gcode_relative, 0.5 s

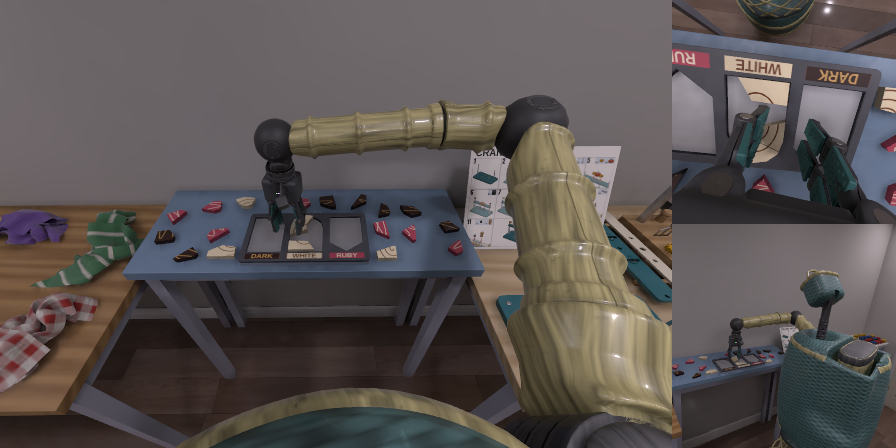R 672 -52 65, 0 0 -100, 43 90 0, 49. Head -16 44. Camera 129 -24 566, 69 -20 -69, -28 -96 0

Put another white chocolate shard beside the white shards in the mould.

G91 G1 X-2.3 Y101.7 Z0.1 A-0.2 B0.1 C-46.2 S48.9
